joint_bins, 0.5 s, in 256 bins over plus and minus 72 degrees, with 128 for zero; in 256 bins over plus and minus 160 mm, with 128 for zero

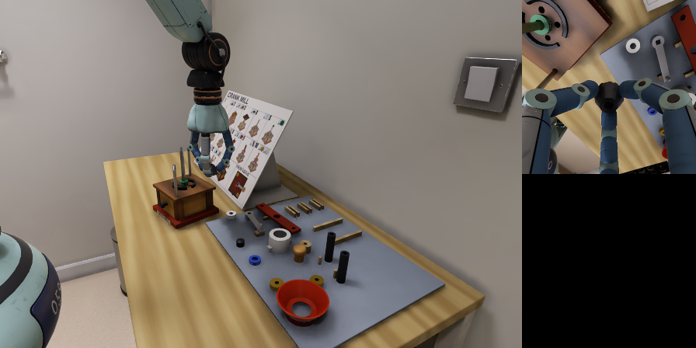R joints -20 24 112 -2 39 81, 423 158 159, 0 0 -100, 51 -86 0, 26, tips 0 -21 146, 18 10 146, -19 11 146. Torso joints 317. Base. Camera 210 -494 428, 43 81 -39, 89 -46 3

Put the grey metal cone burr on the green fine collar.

110 118 122 126 145 117 21 128 128 128 128 128 128 128 128 128 128 128 128 128
